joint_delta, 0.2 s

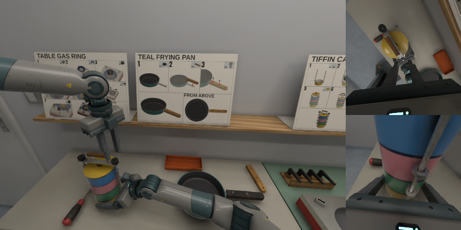R joints 50 -1 -79 84 -130 34 -2, 538 344 26, 16 85 -49, 98 -18 0, 115. L joints 131 45 -127 115 -66 74 121, 533 269 283, 0 0 -100, 90 -44 0, 35. Torso joints 729. Base. Head 5 28. Camera 147 10 662, 88 8 -47, 9 -100 0

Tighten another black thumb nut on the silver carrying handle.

R501499499499502503500490 L533481450500521465810500 B500500500
